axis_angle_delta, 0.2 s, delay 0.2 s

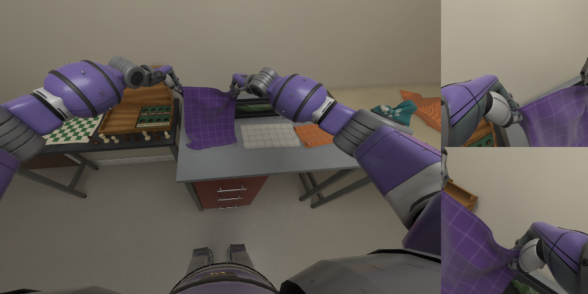R 641 -111 1019, 31 20 -93, 93 13 34, 0, tips 14 41 125, 25 48 125, 7 49 126, -10 43 56. L 641 119 1061, 20 -39 -90, -95 14 -26, 0, tips 18 -39 125, 23 -50 125, 6 -43 123, -11 -43 56. Base. Head -5 55. Camera 73 -6 1425, 57 -5 -82, -9 -100 0

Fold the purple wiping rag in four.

right position: -0.3 0.1 1.3; rotation: -0.01 1.00 0.01 3.3; thumb: 0.4 3.0 -1.4; index: -0.6 -1.3 -0.6; middle: -0.3 -1.6 -1.0; ring: 0.0 0.0 0.0
left position: -0.2 0.0 1.6; rotation: 0.19 0.98 0.01 4.3; thumb: 0.0 -3.0 -1.4; index: -0.3 1.6 -0.7; middle: -0.2 0.8 -0.5; ring: 0.0 0.0 0.0
base: 0.0 0.0 0.0
